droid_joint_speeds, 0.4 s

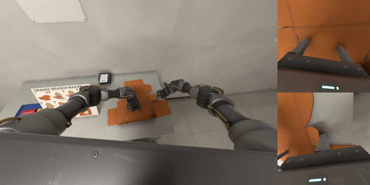R joints 58 15 -96 44 -38 5 104, 611 -144 826, 17 39 -91, 24 -91 -34, 0. L joints 53 9 -95 71 -60 -37 143, 465 70 816, 14 0 -99, -2 -100 0, 94. Torso joints 930. Base. Head 4 56. Camera 117 6 1614, 56 4 -83, 7 -100 0

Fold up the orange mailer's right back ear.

[0.10, 0.05, 0.05, 0.49, -0.11, -0.29, 0.31, 1.00, 0.00, 0.01, 0.00, 0.01, -0.01, 0.00, 0.01, 0.15, -0.003, 0.000, 0.000, 0.000, 0.00, 0.00]
